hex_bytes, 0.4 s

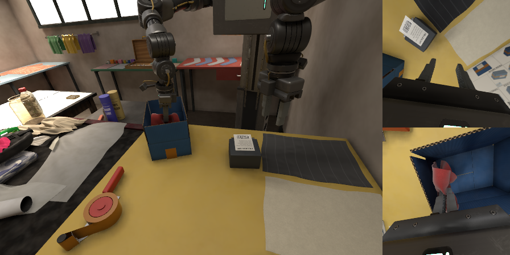R -139 374 665, -12 99 -1, -14 0 99, 5. L 214 274 451, 0 100 -1, 33 -1 -94, 50. Base. Camera 1366, -4 54 84, 100 8 0

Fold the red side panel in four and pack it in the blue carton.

7E478A8EB800800800FFF8008008008008008008BA800800800
